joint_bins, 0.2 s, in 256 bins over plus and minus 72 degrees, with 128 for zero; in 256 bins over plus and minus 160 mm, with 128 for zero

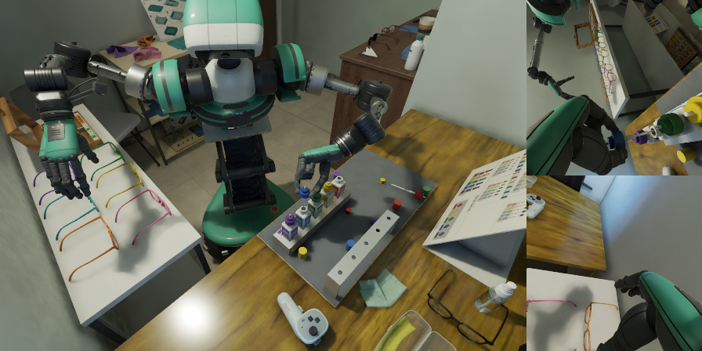R joints 56 119 -20 119 110 -63 19, 443 -398 277, 0 0 -100, 100 0 0, 96, tips 15 -12 123, 21 106 124, 4 106 125, -13 107 122, -28 104 102. L joints 82 60 -56 104 125 -63 -113, 551 113 184, 59 -50 -64, 64 77 -1, 12, tips 15 -26 124, 15 -62 126, 7 -45 63, -10 -43 56, -22 -42 51. Torso joints 135. Base. Camera 987 -66 706, -70 12 -70, 22 97 -5

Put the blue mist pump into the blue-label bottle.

128 128 128 128 128 128 128 255 128 128 128 128 128 128 128 128 128 128 128 128 128 128 128 122 128 127 128 127 131 123 0 128 128 128 128 128 128 128 128 128 128 128 128 128 128 128 128 128 128 128
